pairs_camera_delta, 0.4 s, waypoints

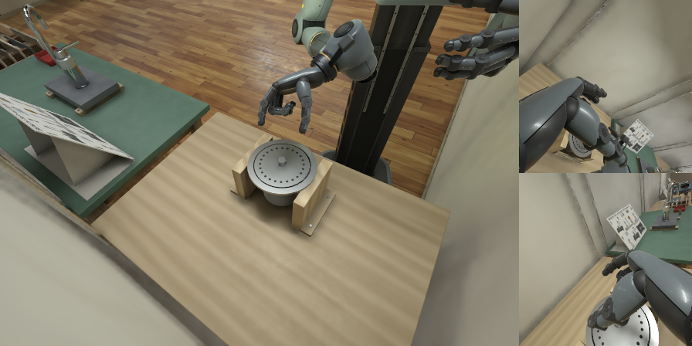R 51 -110 570, -21 98 6, -94 -22 25, 50, tips 16 0 124, 28 92 125, 6 43 75, -13 41 66. L 293 -223 386, -91 -22 35, 33 -89 32, 96, tips 17 13 122, 29 -106 124, 6 -107 125, -18 -107 121. Camera 1434, -7 -60 -80

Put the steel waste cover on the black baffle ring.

done
